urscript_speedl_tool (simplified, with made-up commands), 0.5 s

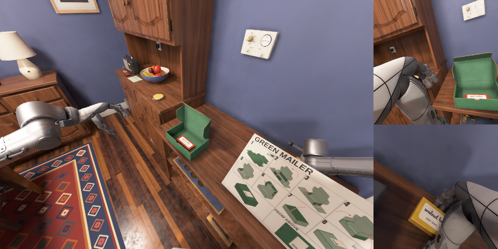R 629 649 395, 4 100 -8, 88 0 47, 75, tips 11 5 134, 25 97 136, 7 96 136, -12 97 131. L -290 363 427, 47 86 19, -28 34 -90, 75, tips 11 -5 134, 25 -97 135, 6 -96 136, -11 -97 131. Base. Camera 1467, -1 66 75, 100 1 0

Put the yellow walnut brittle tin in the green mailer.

right: speedl(in_tool([0.000, 0.000, 0.000, 0.00, 0.00, 0.00]), a=5)
right: rq_move(132)
right: set_thumb([0.005, 0.028, 0.000])
right: set_index([0.000, -0.028, 0.000])
right: set_middle([0.000, -0.027, 0.000])
right: set_ring([0.000, -0.027, 0.000])
left: speedl(in_tool([0.000, 0.000, 0.000, 0.00, 0.00, 0.00]), a=5)
left: rq_move(70)
left: set_thumb([0.000, 0.000, 0.000])
left: set_index([0.000, 0.000, 0.000])
left: set_middle([0.000, 0.000, 0.000])
left: set_ring([0.000, 0.000, 0.000])
set_base([0.000, 0.000, 0.000])
